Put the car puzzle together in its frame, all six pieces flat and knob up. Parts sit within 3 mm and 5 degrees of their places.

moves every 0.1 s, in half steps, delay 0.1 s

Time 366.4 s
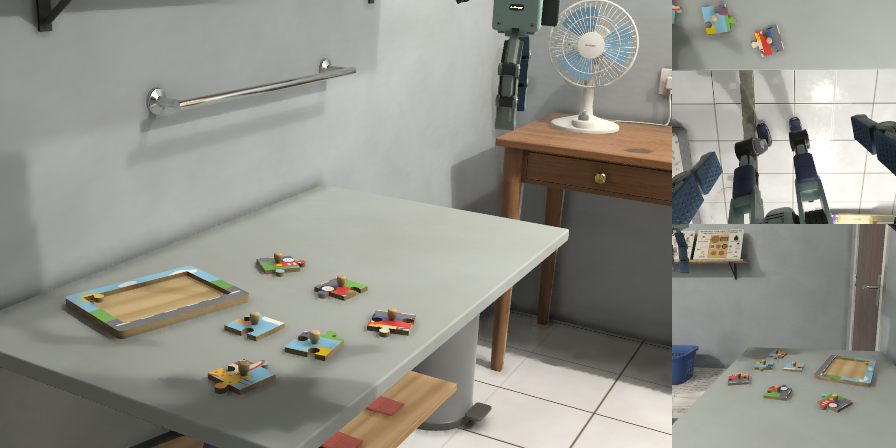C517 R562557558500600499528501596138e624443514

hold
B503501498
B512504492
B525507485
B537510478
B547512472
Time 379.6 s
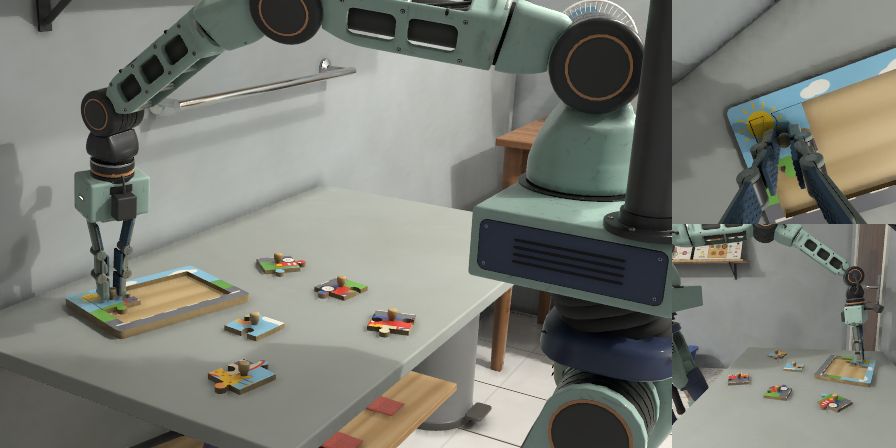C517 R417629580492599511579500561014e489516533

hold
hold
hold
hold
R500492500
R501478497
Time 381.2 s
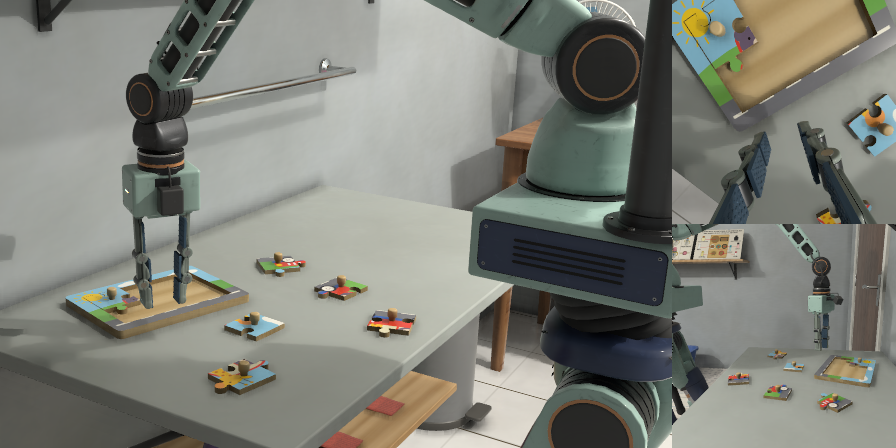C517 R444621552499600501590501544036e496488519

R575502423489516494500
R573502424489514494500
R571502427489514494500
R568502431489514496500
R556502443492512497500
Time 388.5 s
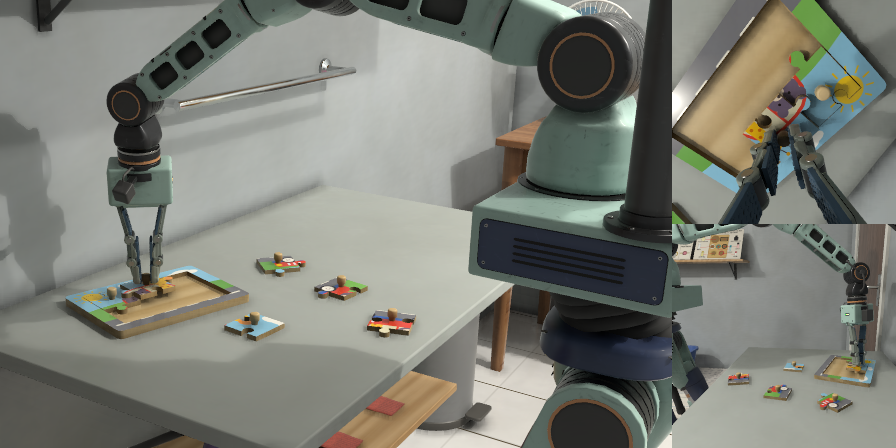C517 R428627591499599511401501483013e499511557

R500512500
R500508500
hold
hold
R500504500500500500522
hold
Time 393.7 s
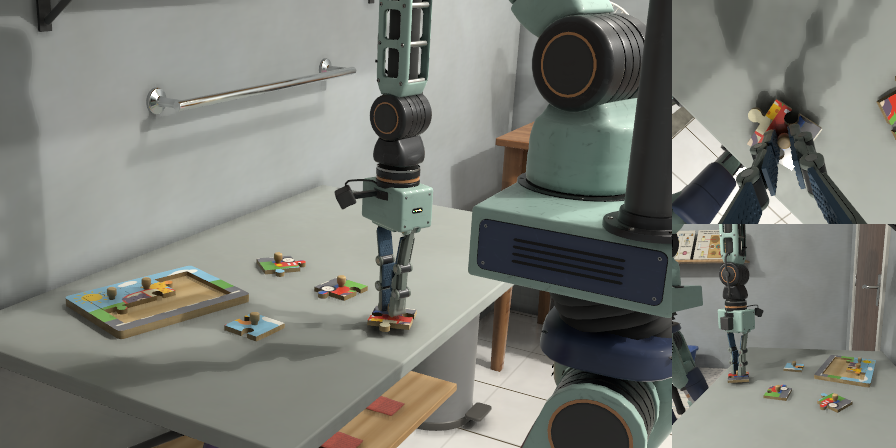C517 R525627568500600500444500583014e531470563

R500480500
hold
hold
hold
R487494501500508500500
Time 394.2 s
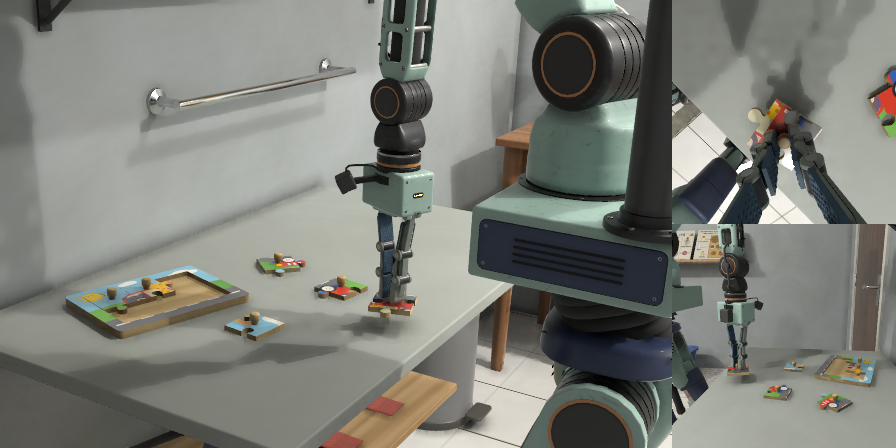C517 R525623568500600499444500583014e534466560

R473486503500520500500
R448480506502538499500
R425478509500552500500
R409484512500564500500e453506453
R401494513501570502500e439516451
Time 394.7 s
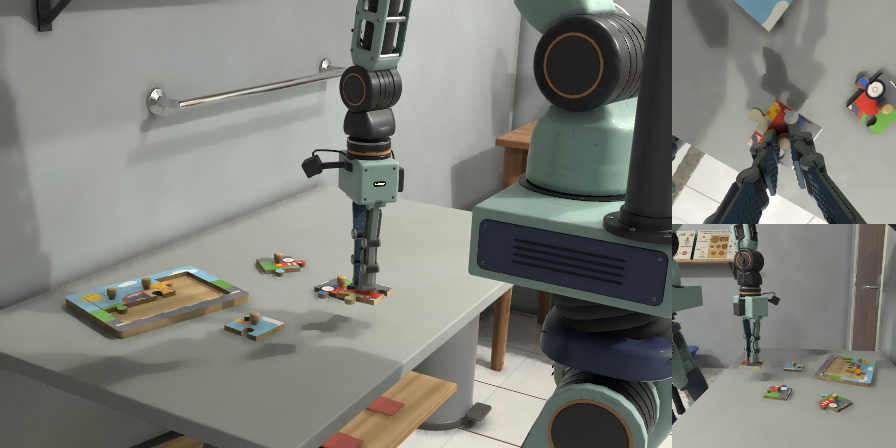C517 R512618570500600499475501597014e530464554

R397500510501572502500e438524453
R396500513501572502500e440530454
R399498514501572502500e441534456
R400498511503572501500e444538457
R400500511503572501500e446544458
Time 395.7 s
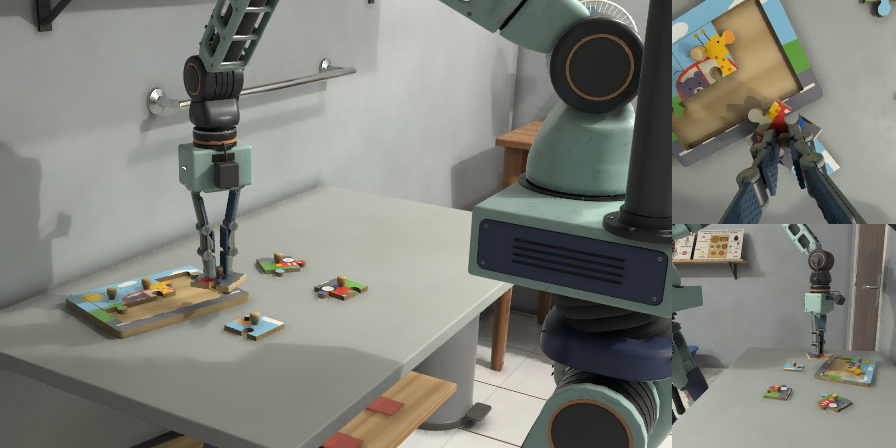C517 R456618576501600499590500543014e499486530

R419518510503560503500
R438532508501546502500
R465536505501526502500
R489530505
R498516501
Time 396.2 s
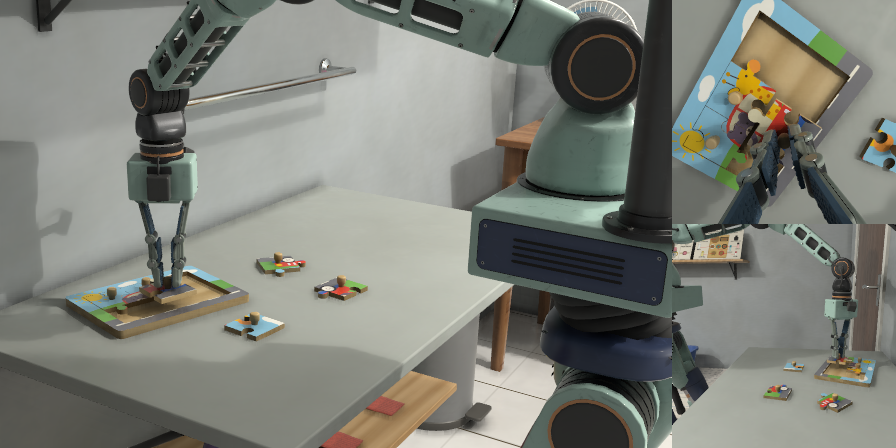C517 R439624578501600500600499502014e491504528

R501506502
hold
hold
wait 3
R501502502
R502504505500502500500
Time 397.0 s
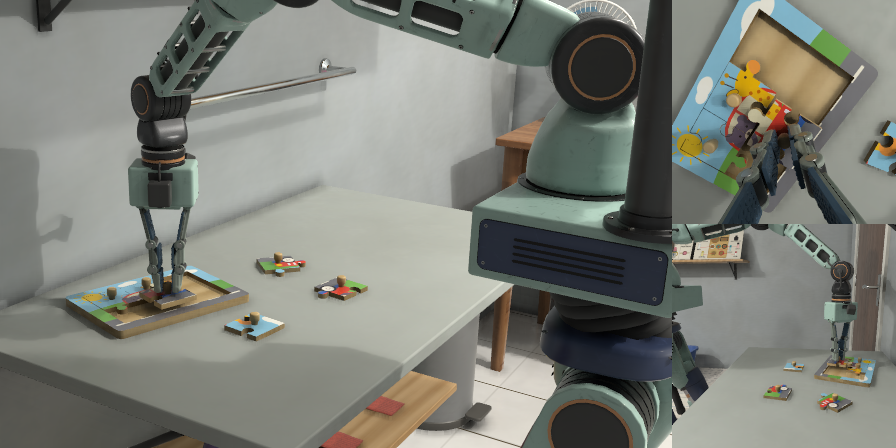C517 R439626578500600500600500502014e490505528

hold
R502502504
R501502502
R500504500
R500506500
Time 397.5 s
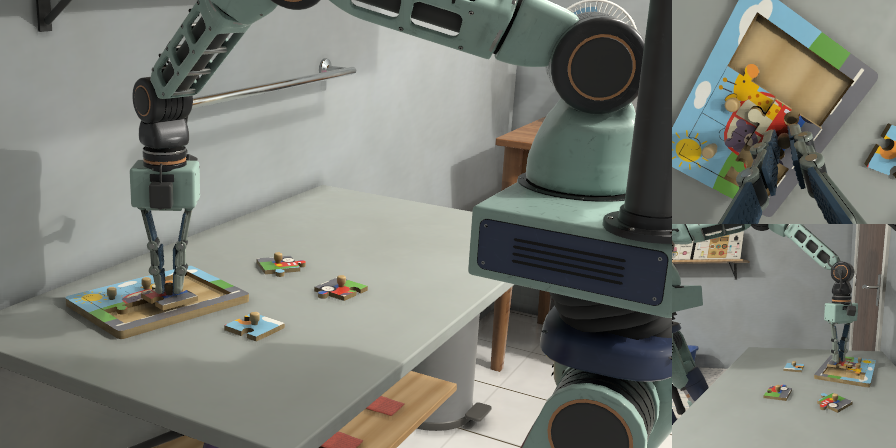C517 R439627579500600500600500501014e490505529

R500510500
R500512500
R500512500
R500508500
hold
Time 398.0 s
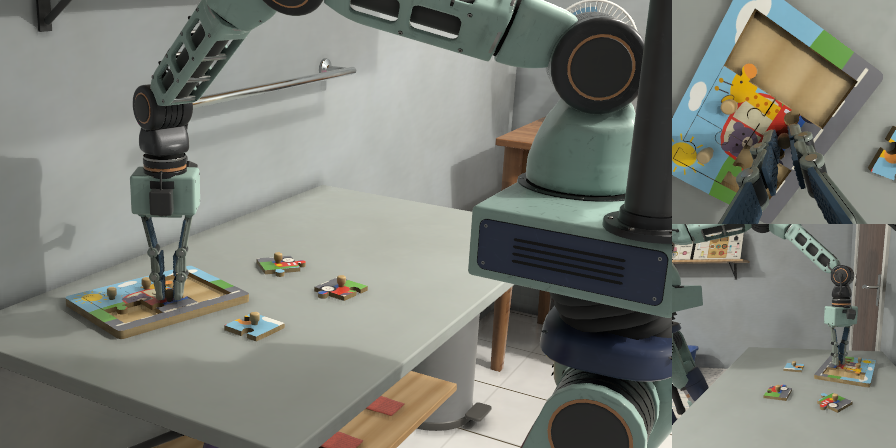C517 R439629579500600500600500501014e490507530

hold
R500500500500500500522
hold
hold
hold
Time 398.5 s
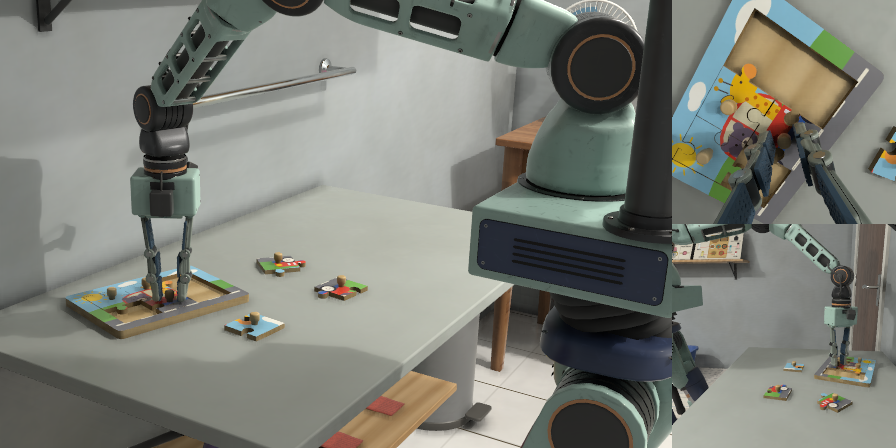C517 R440630579500600500600500501031e490507530

hold
hold
R500494500
R500482500
R508468494
R528458485
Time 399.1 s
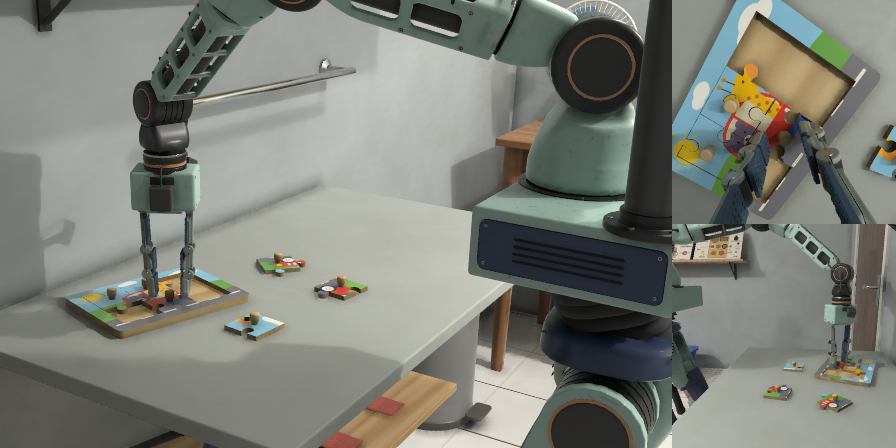C517 R440627579500600500600500501036e490506529

R550464474500498500500
R569482463500496500500e522438471
R582500457499496498500e523444472
R585504456499496498500e524448481
R582504457499496498500e525452487
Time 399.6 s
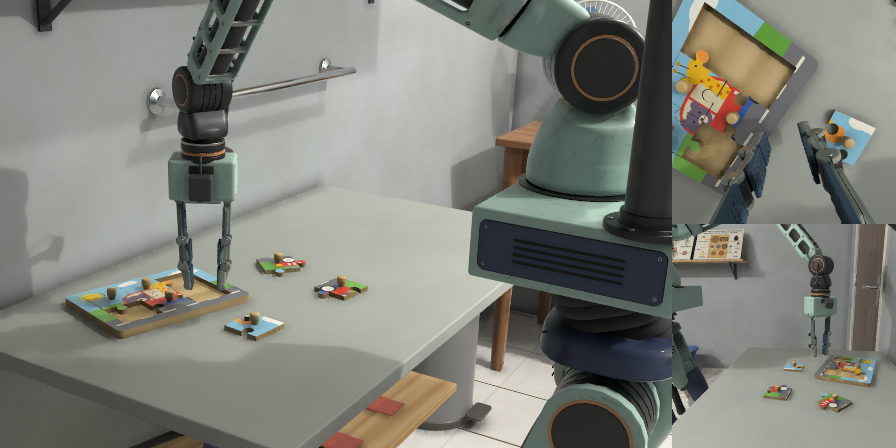C517 R457621570500600500600500503036e496490523

R576504460499496498500e524460489
R562502466499496498500e519470494
R541502480e512480497
R522502490e504492500
Re502498499
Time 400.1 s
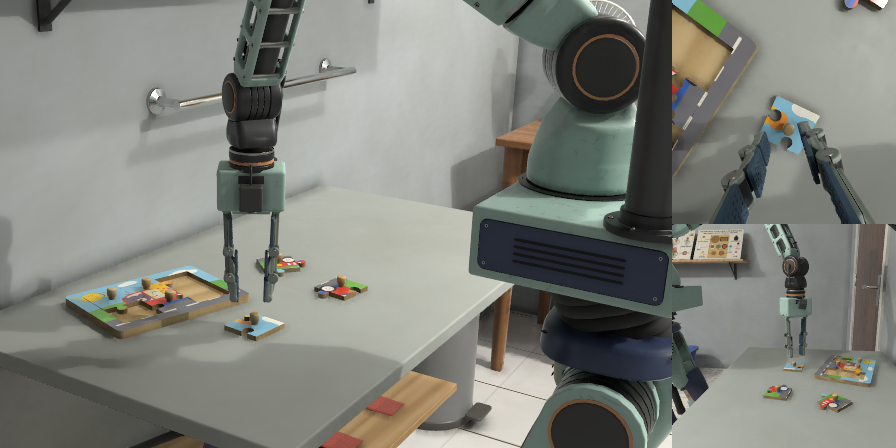C517 R473622562500600500600500506036e502479521

hold
R500500500
hold
R500504500
R500514500
R500526500
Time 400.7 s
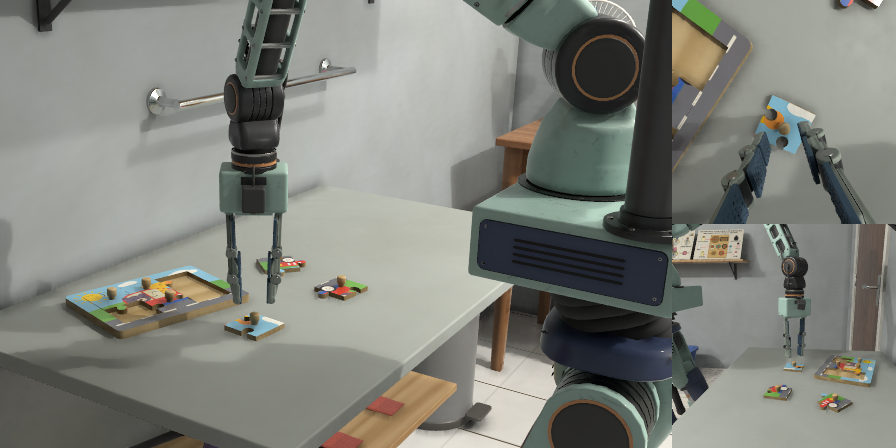C517 R474622561500600500600500506036e502479521

R499534503
R500534500
R500524500
R500512500500498500472
R500502500
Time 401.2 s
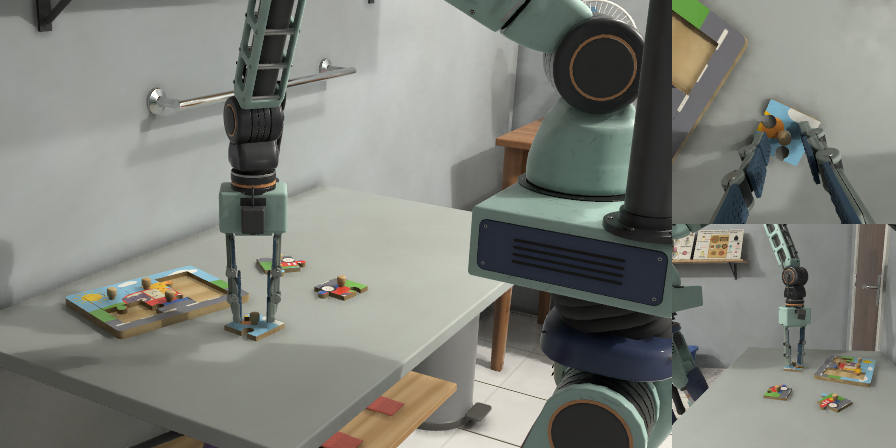C517 R474630561500600500600500506036e499485524

R500498500
hold
hold
hold
R500492500
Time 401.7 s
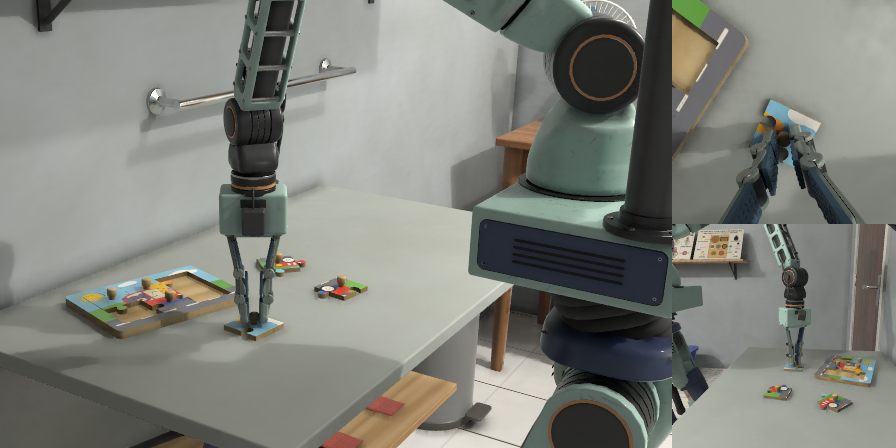C517 R474630561500600500600500507014e499485524

R500478500
R500468500
R502466499
R500474500
R500488500
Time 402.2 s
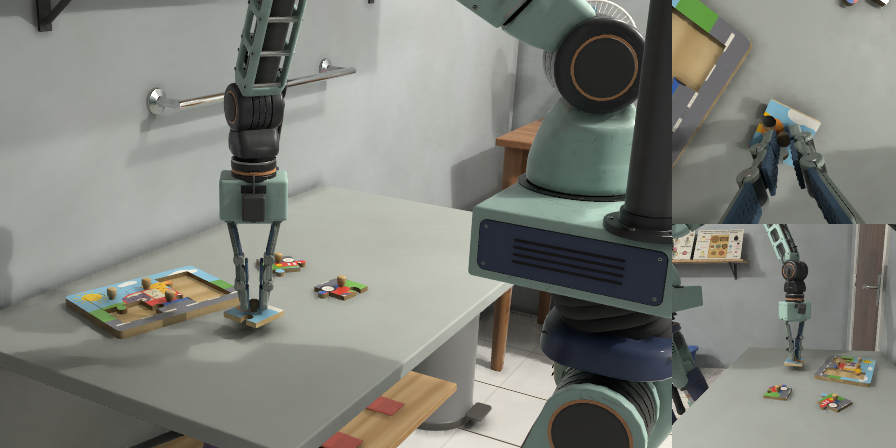C517 R474624562500600500600500507014e501480522

hold
hold
R491494510500492500500
R482486523500480500500
R466480541500460500500
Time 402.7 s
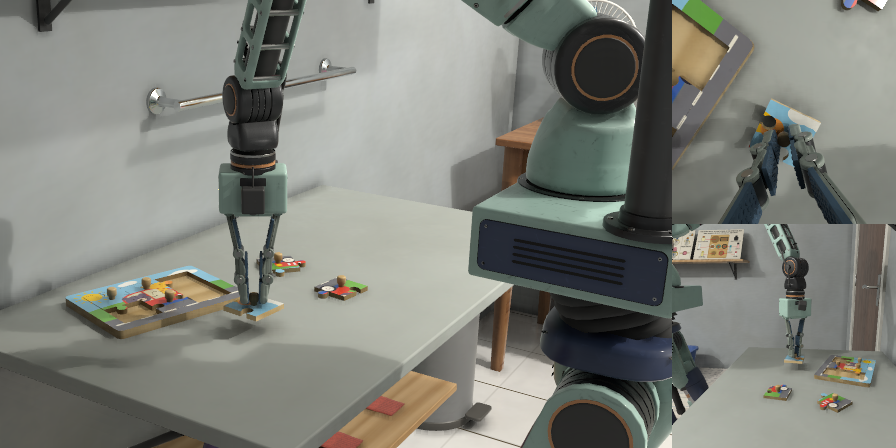C517 R473622562500600500600500510014e502480522

R452480559500442500500
R446486570500432500500e492526547
R441496574500428500500e489536555
R439500575500426500500e492542561
R437500576501426502500e493546564
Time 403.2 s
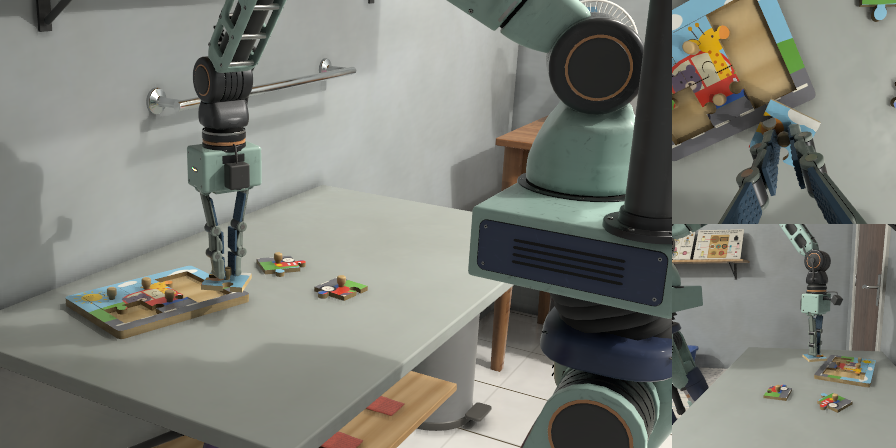C517 R460618578501600500580500560014e500485533

R439500575501428502500e494552562
R440502572501428502500e494560560
R447516563501438502500
R459530551501450502500
R477536528501472502500
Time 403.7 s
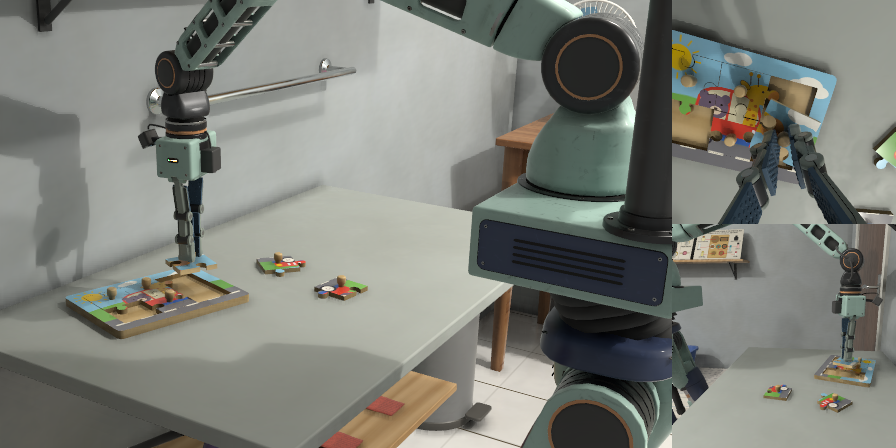C517 R444620598501600500525500597014e498502549

R491532509501490502500
R498518501
hold
hold
hold
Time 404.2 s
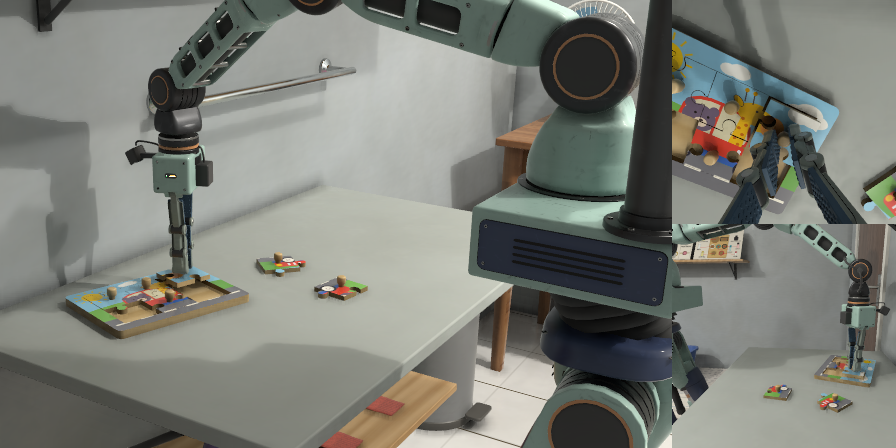C517 R441626601500600500512500599014e498509553

hold
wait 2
R497502499
R495502498500498500500
R495504498
R499504498
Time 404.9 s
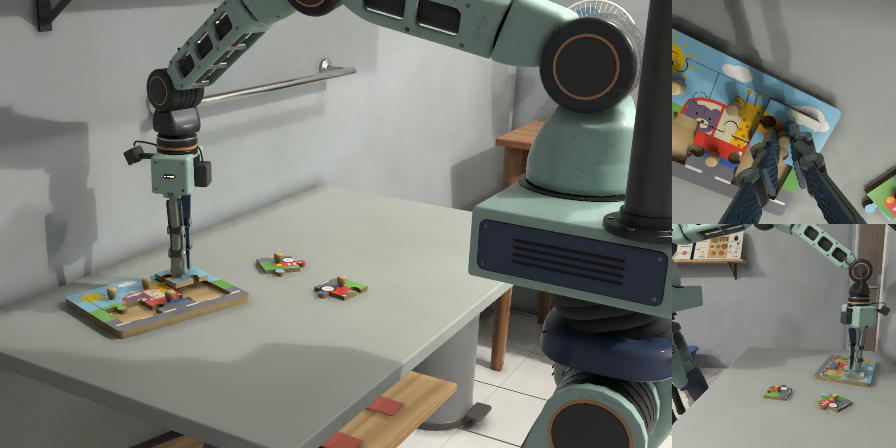C517 R440626601500600500512500599014e497510553

R500506500
R500508500
R500512500
R500516500
hold
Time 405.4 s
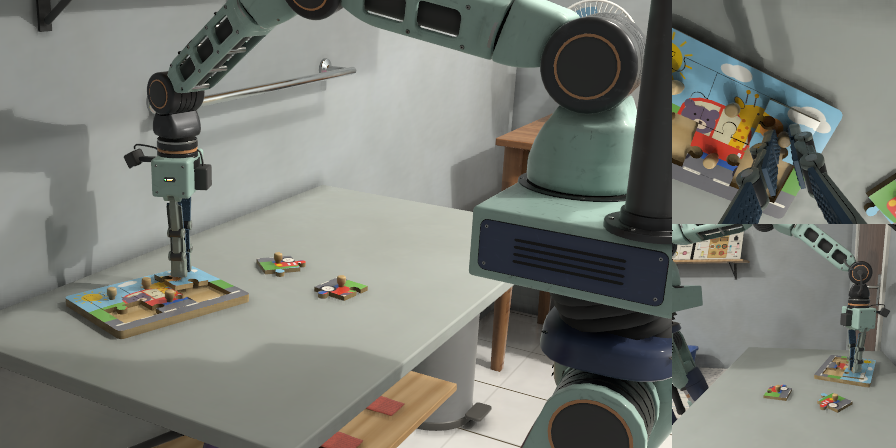C517 R440628601500600500512500599014e497511554

R497512499
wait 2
R497508499
R497504499
R499502498
R499498498
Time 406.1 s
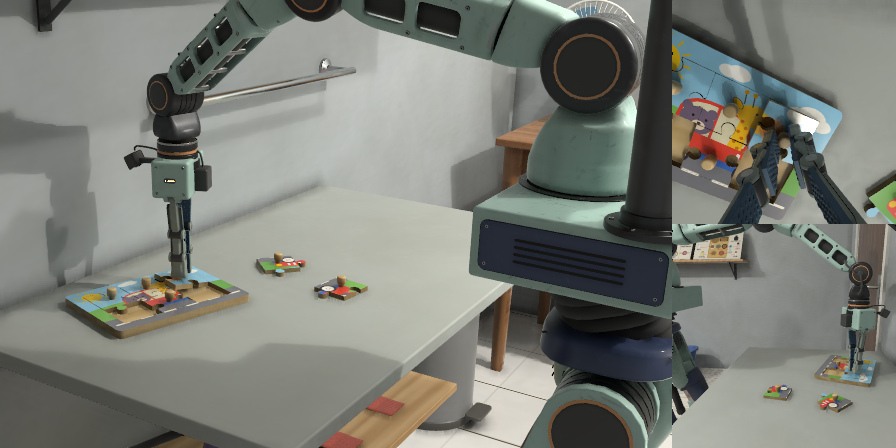C517 R440628601500600500512500599014e497512554

hold
hold
hold
R500484500
R503468497
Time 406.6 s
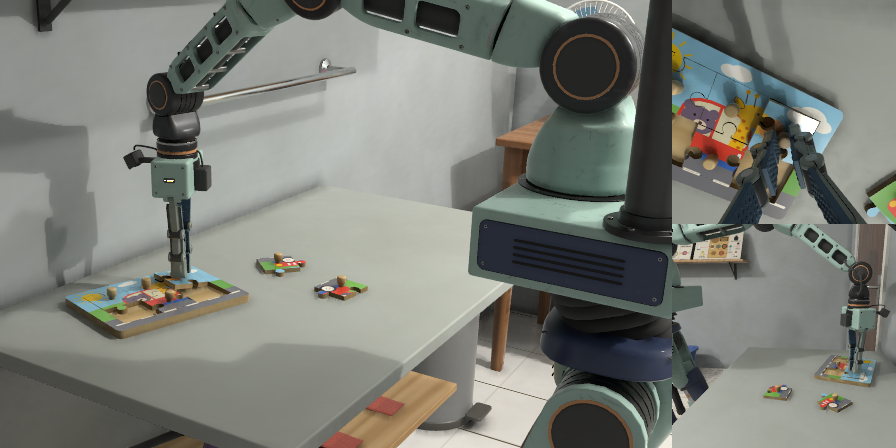C517 R440628601500600500512500599014e497511553

R519456483501500497500
R540456467502500495500
R563472450504500494500
R577494437505500491500
R584504432504500489500
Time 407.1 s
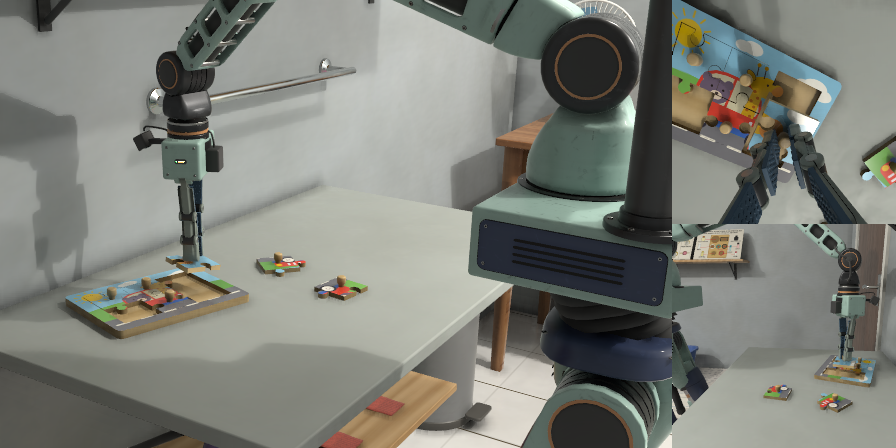C517 R448618594502600502512498599014e500495547

R585504430504500489500
R585504430504500489500e507456442
R582506433504500489500
R566520447505500491500
R548536461
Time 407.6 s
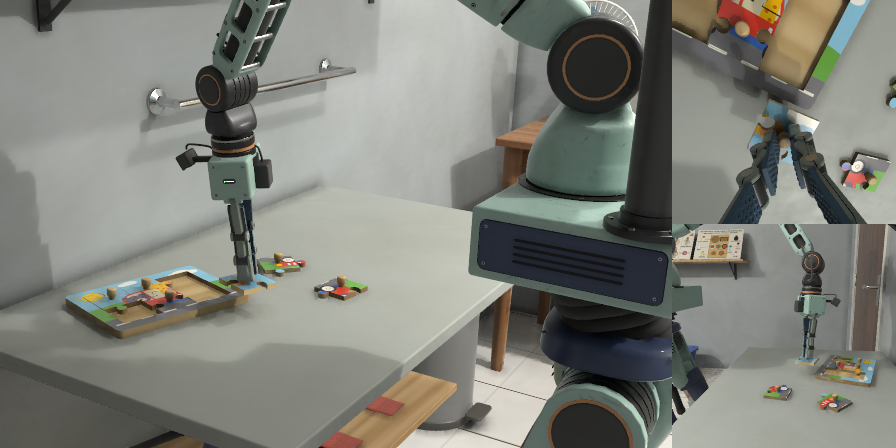C517 R472620576510599507511492599014e503481533

R525544478500500496500
R508542492
R499532498
R500518500
R500506500
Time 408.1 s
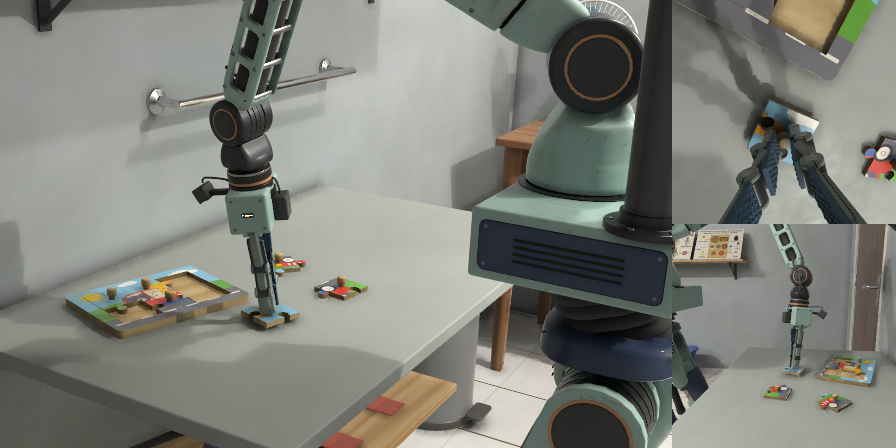C517 R478630570513599508511490599014e500485531

hold
hold
R501500502500500500522
hold
hold
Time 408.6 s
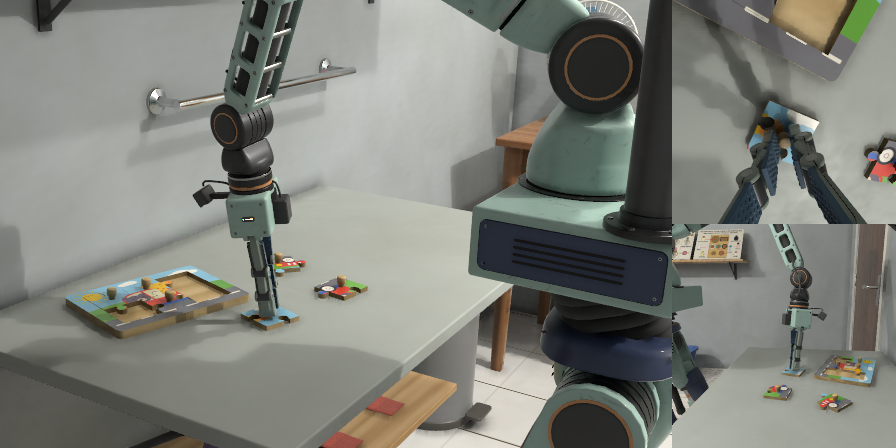C517 R478631570513599508511490599017e499486531

hold
hold
hold
R499500498
R497488499
R497474499498502501500
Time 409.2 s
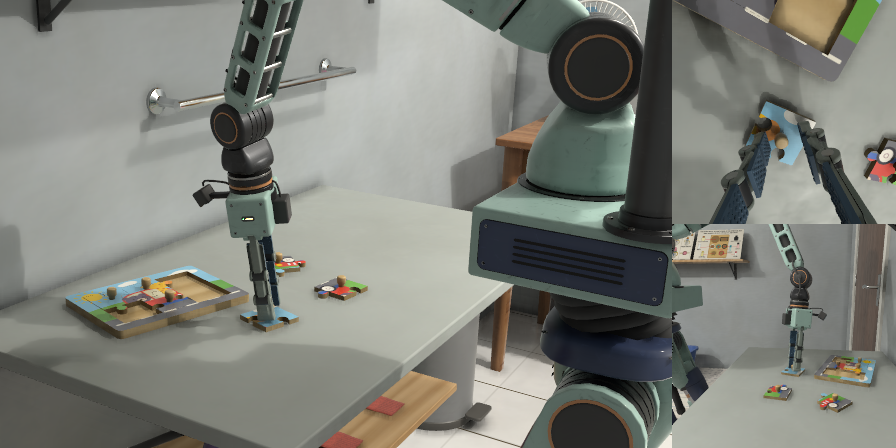C517 R478630570513599508511491599036e499486531

R499462498495512509500
R502458499492522517500
R505474502490522517500
R506494504491516515500
R503502503495508509500
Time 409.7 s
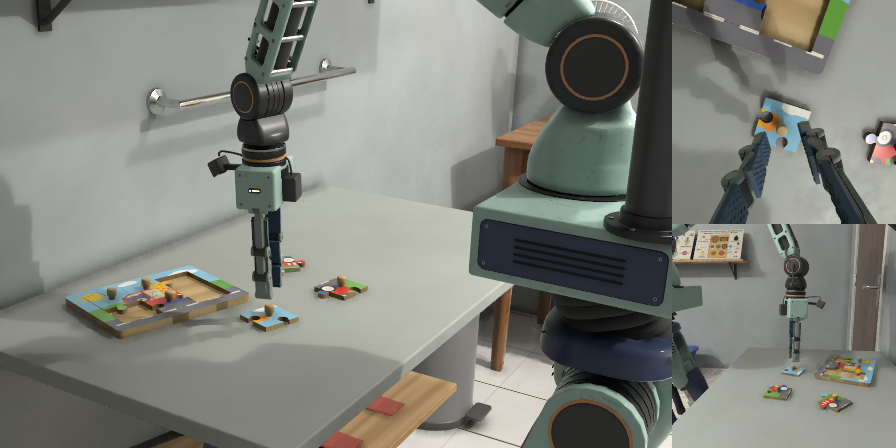C517 R479622570502600501525498597036e507477536

hold
hold
hold
R498510501
R498522496
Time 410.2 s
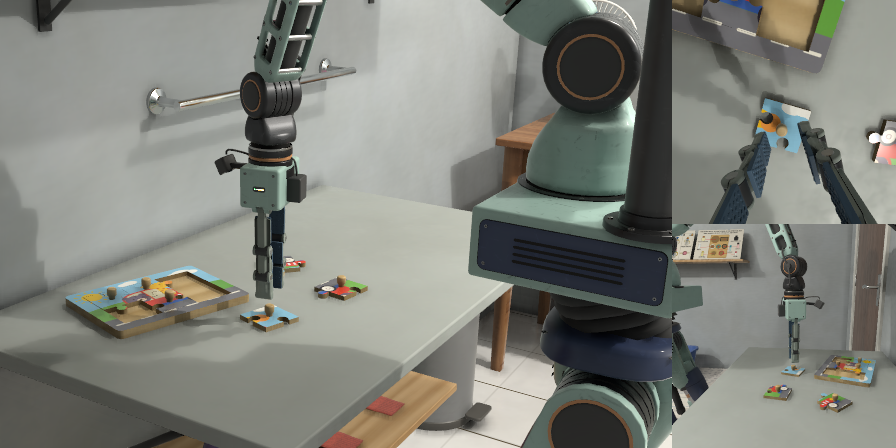C517 R479622571500600500527500596036e509476540

R498532495
R498534495
R498526496
R500516500500500500472
hold
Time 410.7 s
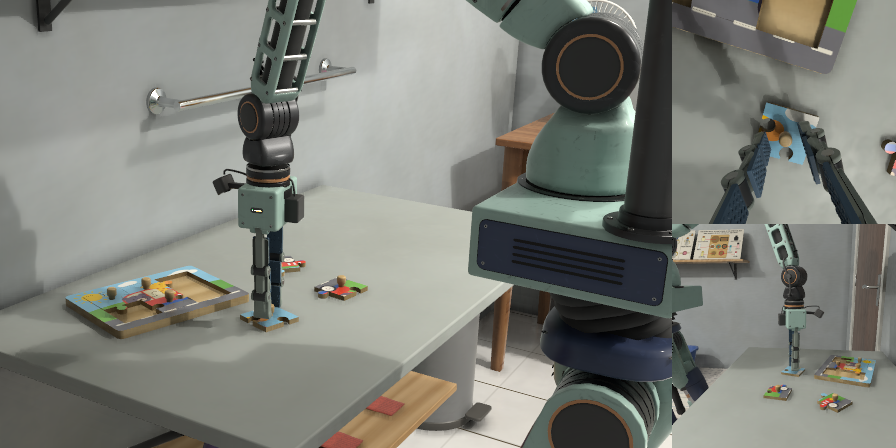C517 R478630570500600500527500596036e506481542

hold
hold
hold
hold
R500498500
R500484500
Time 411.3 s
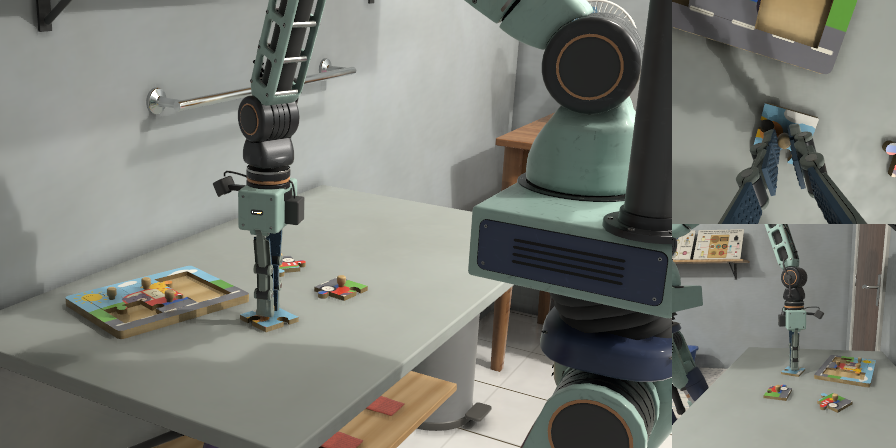C517 R478630570500600500527500596014e506482542

R500472500
R500466500
R500468500
R499480498
hold
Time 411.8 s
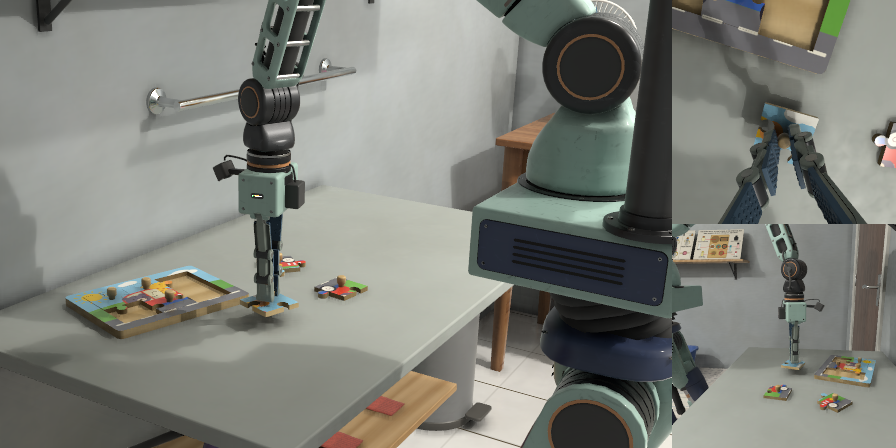C517 R478623570500600500527500596014e509477540

hold
R501500502
hold
hold
R492494506
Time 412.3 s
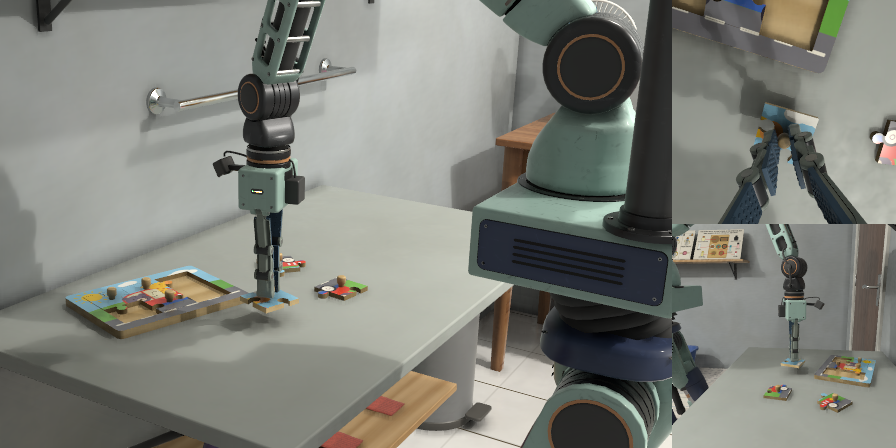C517 R478623570500600500527500596014e509476540

R480488515
R464480531
R446476546e485518500
R433484556
R426494561
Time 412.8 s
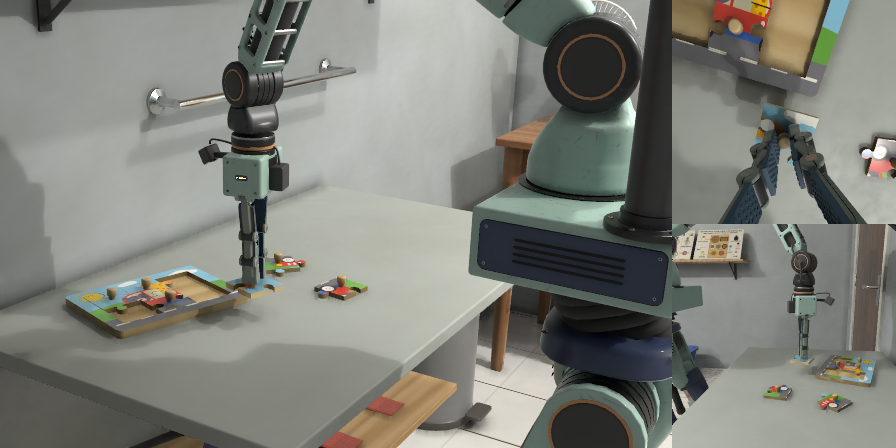C517 R471619576500600500527500596014e507478540

R425498564
R425498564501502502500
R425500564
R426504561
R439518549
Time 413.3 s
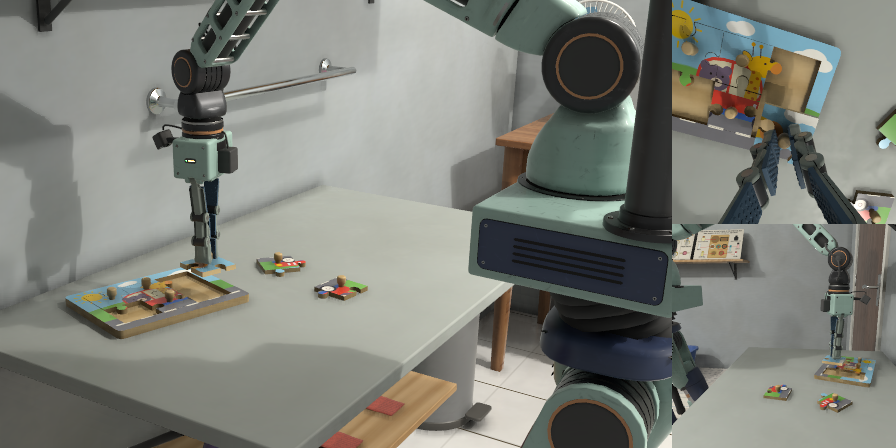C517 R450618593501600499528501596014e500494547

R454534535
R474536520
R492528506
R498514501
R500504500
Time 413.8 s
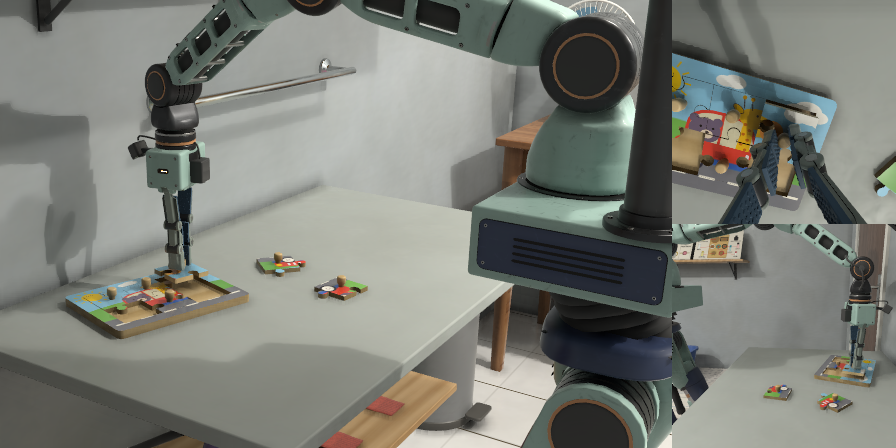C517 R440625601500600499528501596014e497510553

hold
hold
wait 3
R500504500
R501506502
R501506502500498500500
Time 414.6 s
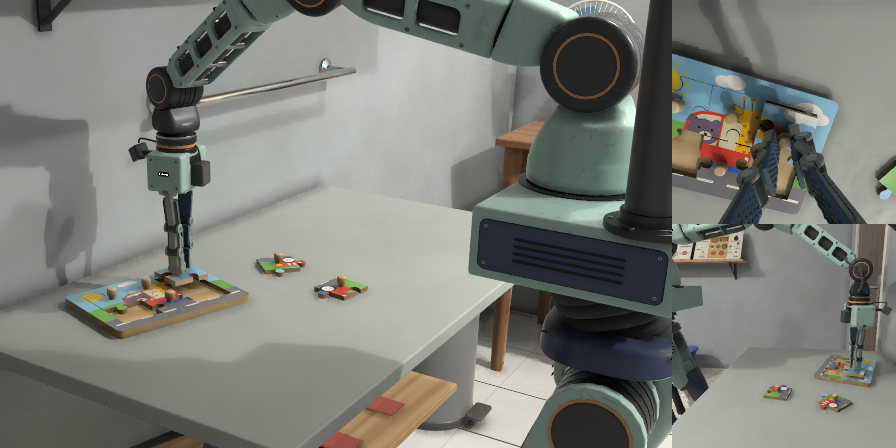C517 R440626601500600500528500596014e497510553

R500504500
R500506500
R500508500
R500512500
R500514500
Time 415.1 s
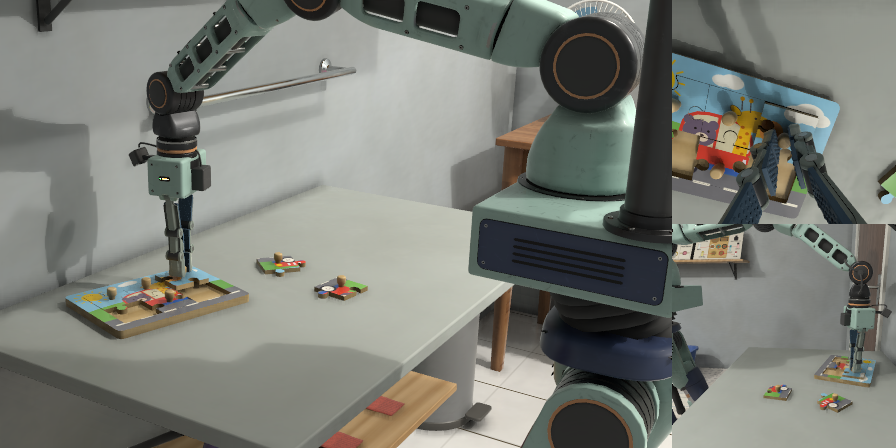C517 R440628601500600500527500596014e497511553

R498510501
hold
R500502500
hold
hold
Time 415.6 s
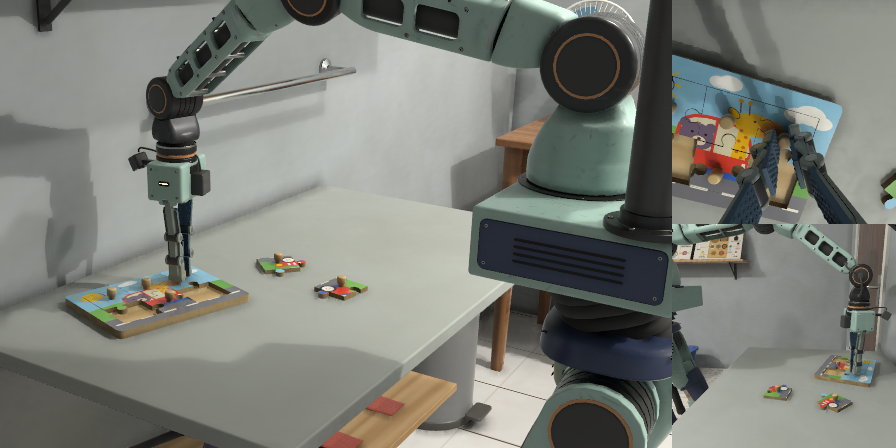C517 R440629601500600500527500596014e497513553

hold
hold
R502502499
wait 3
R502502499500500500522
hold
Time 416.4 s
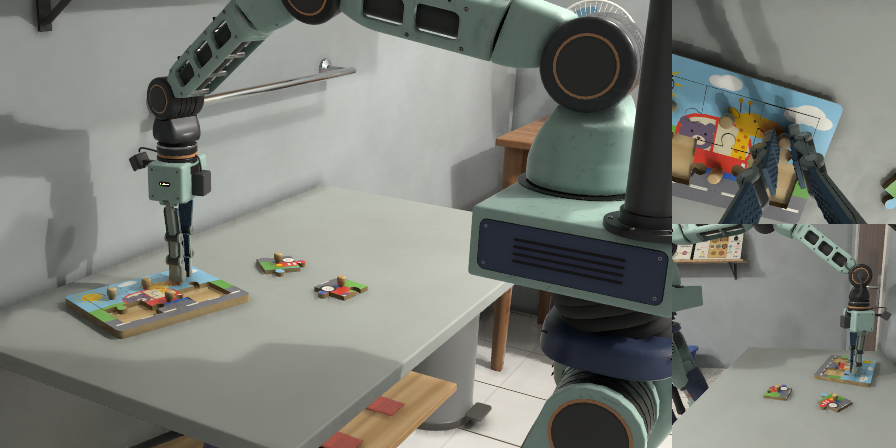C517 R440629601500600500527500596014e497513554

hold
hold
hold
hold
R498492501
R498476501
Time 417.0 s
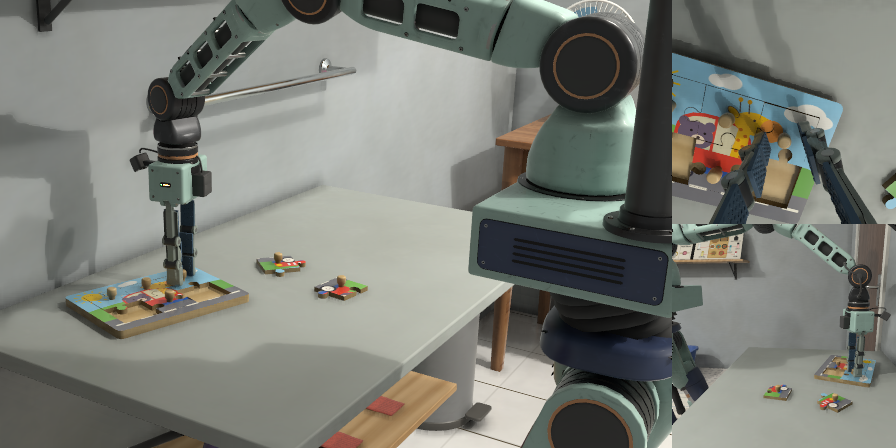C517 R440630601500600500527500596036e497512553

R514464511500492500500
R541458528500476500500
R564468546499460498500
R579488555499448498500e536466537
R588502561499444498500
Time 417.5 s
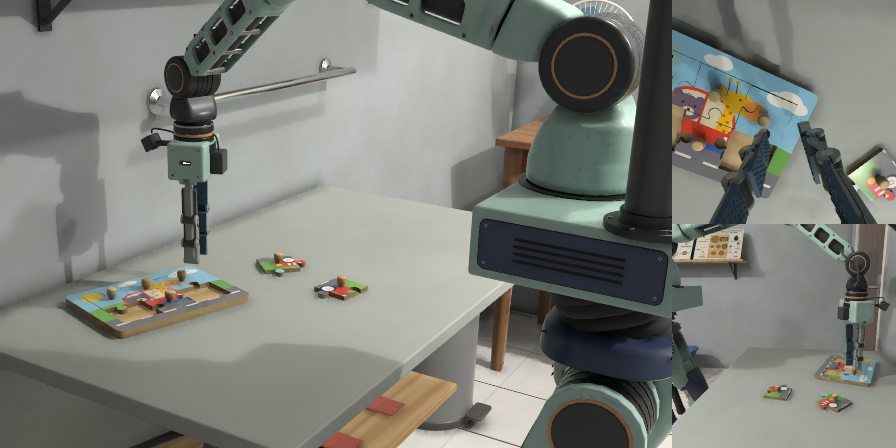C517 R448621607500600500510500599036e501503557

R589504563499442498500
R587502564500444500500
R585504559500446500500
R570502550499454498500
R548502534499468498500
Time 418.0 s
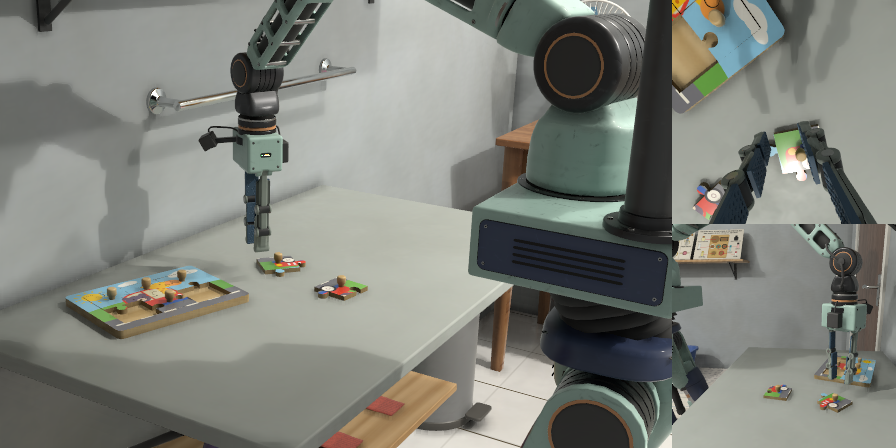C517 R472622624500600500458500591036e515497571

R525502517500484500500
R510500507500494500500
R503500501
hold
hold
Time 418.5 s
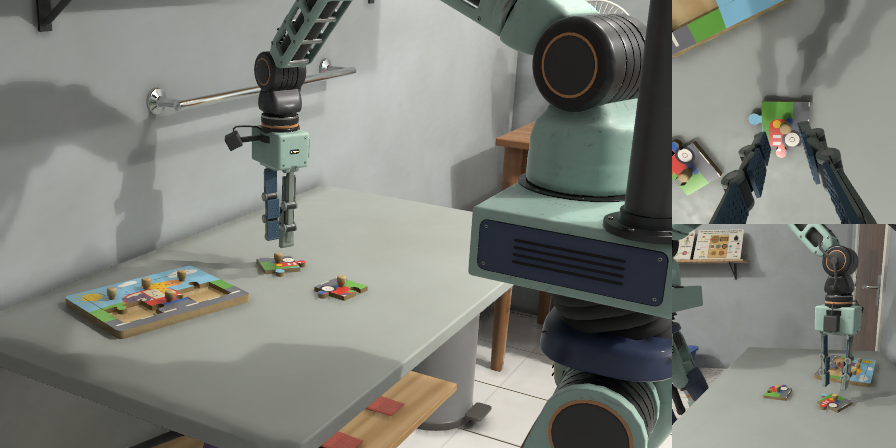C517 R478622629500600499444500583036e519497575

R498510501
R498520501
R496532500
R496534500
R497528499
